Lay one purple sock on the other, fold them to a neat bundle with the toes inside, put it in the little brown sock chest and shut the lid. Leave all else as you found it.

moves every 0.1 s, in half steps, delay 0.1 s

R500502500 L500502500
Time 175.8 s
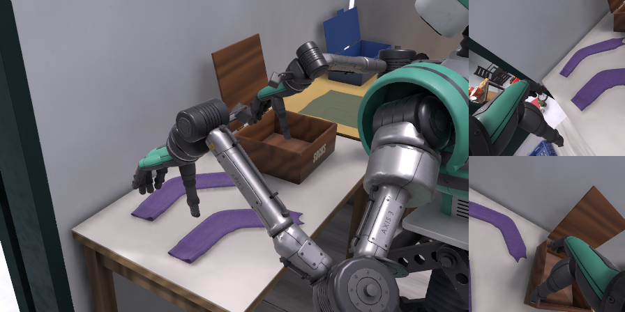C529 R523633534500600500430499571096t515488623i521606624m504606625r487607622l472604602e607607566 L475624441500600499570499429096t515512623i521394624m504394625r487393622l472396602e544625379

B498502499
B494507498
B489515496
B484522494
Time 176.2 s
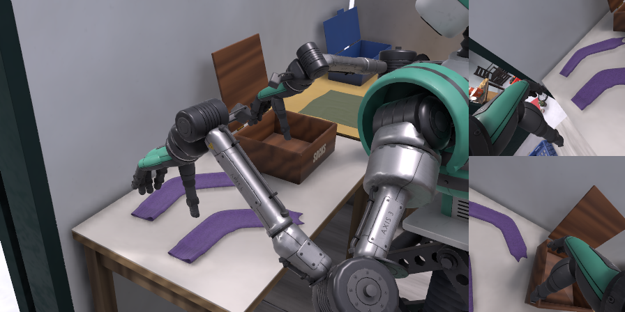C529 R523634532500600500430500572096t515488623i521606624m504606625r487607622l472604602e607607565 L475624440500600499570499429096t515512623i521394624m504394625r487393622l472396602e543625378

B480528492
B477532491
B475534490
B474535489
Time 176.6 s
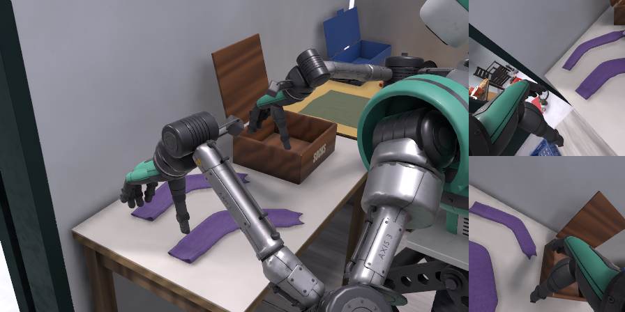C529 R522633519500600500432500573096t515488623i521606624m504606625r487607622l472604602e607607551 L471624428500600499568499427096t515512623i521394624m504394625r487393622l472396602e539625366

B474534489
B476532490
B479529492
B482524493
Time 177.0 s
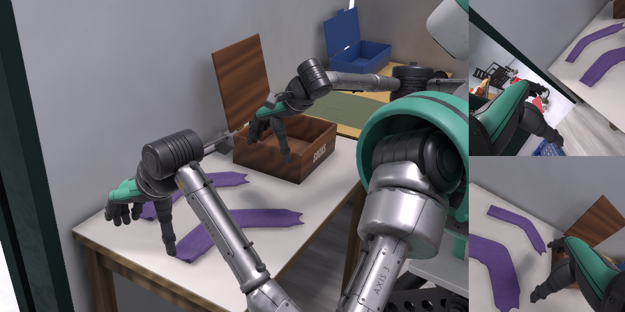C529 R521633504500600501434499575096t515488623i521606624m504606625r487607622l472604602e607607534 L467624414500600499566500425096t515512623i521394624m504394625r487393622l472396602e533625350

B487517495
B493510497
hold
hold
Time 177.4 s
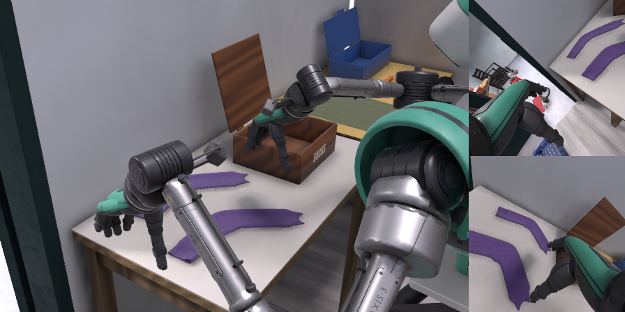C529 R520633497500600501435499576096t515488623i521606624m504606625r487607622l472604602e606607524 L465624408500600499565500424096t515512623i521394624m504394625r487393622l472396602e530625342

hold
hold
hold
hold
